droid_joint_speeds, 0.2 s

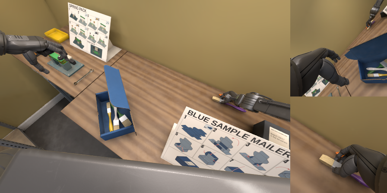R joints 75 68 -117 89 29 -24 101, 525 -412 21, 10 22 -97, 90 -43 0, 15, tips 12 23 104, 22 51 105, 3 52 105, -8 35 48, -18 34 44. L joints 123 102 -102 126 108 -64 -14, 393 334 354, 13 -11 -98, -76 63 -18, 60, tips 12 -3 105, 20 -75 106, 5 -76 106, -8 -34 55, -18 -33 50. Torso joints 850. Base. Head 6 57. Camera 122 8 626, 54 5 -84, 10 -99 0

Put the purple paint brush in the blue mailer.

[0.95, 0.41, -0.38, 0.64, 0.73, -0.41, -0.72, 1.00, -0.001, -0.026, 0.019, -0.001, 0.010, 0.008, 0.002, 0.008, 0.002, 0.000, 0.000, 0.000, -0.002, 0.005, -0.005, 0.00, 0.02, 0.00, 0.01, 0.00, -0.01, -0.01, 0.25, 0.000, 0.000, 0.000, 0.000, 0.000, 0.000, 0.000, 0.000, 0.000, 0.000, 0.000, 0.000, 0.000, 0.000, 0.000, 0.002, 0.000, 0.000, 0.00, 0.00, 0.00]
